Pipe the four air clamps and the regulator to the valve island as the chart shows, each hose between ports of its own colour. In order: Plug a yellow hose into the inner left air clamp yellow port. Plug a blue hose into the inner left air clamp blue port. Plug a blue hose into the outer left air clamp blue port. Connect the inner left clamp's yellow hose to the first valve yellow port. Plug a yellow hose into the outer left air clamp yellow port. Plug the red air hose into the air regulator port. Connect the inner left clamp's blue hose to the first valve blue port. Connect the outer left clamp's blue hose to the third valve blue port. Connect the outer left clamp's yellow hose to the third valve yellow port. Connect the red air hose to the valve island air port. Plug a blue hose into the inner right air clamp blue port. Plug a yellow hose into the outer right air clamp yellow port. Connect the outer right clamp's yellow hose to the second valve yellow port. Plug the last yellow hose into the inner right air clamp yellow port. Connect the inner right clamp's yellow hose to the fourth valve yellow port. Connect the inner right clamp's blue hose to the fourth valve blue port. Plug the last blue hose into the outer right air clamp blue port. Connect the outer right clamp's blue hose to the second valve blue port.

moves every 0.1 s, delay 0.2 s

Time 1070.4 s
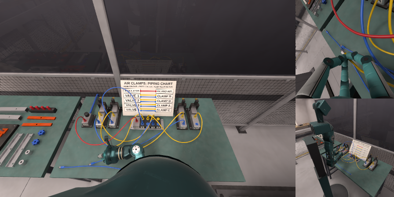C551 R439681295438578514577555532000t500499652i511506652m491505655e507650230 E513551

R537472535526495479500t500521486i475486481m532482475
R540479538525496479500t500522485i474485480m532481474
R542484540523497479500i473485479m533481473
R543488541522498479500t500523484i472484478m534480472
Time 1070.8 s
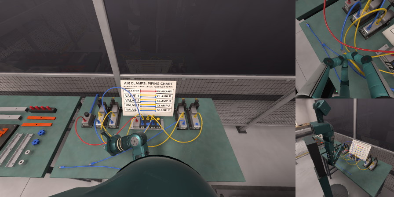C551 R453669308459583538585519550000t500499652i511506652m491505655e504650237 E513551

R544491541521498478500t500524483i472484477m535480470
R545494540520498478500i471483476m536479469
R546497540518497478500t500525482i470483475m536479468
R548499540516495477500t500525481i469482474m537479467
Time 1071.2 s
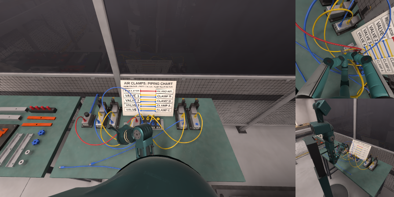C551 R473664326483576563582476552000t500499652i511506652m491505655e503650244 E513551

R548502539513494476500t500526481i468482473m538478466
R549506537509492475500t500526480i468481472m539478465
R549511535504491474500t500527479i467481471m539477463
R546518530498489473500i466481470m540477462
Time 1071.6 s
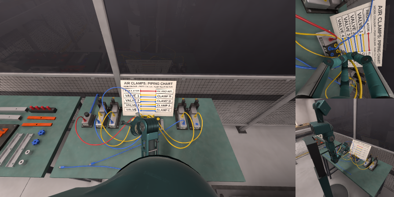C551 R495664343502563577564440548000t500500652i511506652m491505655e504650252 E513551

R543526525492488473500t500528478i466480469m541477461
R535534520489488476500i465480468m541476460
R526539515487489479500t500529476i464479466m542476458
R516539508488492484500i464479465m542475457
